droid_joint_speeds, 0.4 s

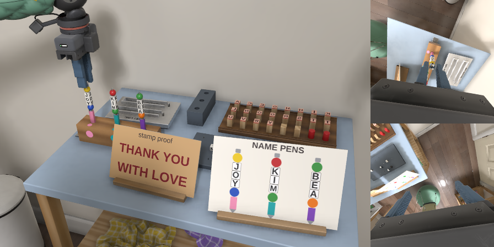R joints 121 50 -96 103 -67 102 -125, 718 -254 328, 0 0 -100, 0 -100 0, 110. L joints 125 66 -117 107 -76 91 -36, 712 454 167, 0 0 -100, 96 30 0, 20. Torso joints 486. Camera 154 -184 553, 71 46 -54, 52 -85 -3

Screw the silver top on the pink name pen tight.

[0.00, 0.00, 0.00, 0.00, 0.00, 0.00, 0.00, 0.00, 0.05, -0.01, -0.06, 0.00, 0.02, -0.02, 2.02, 0.82, 0.001]
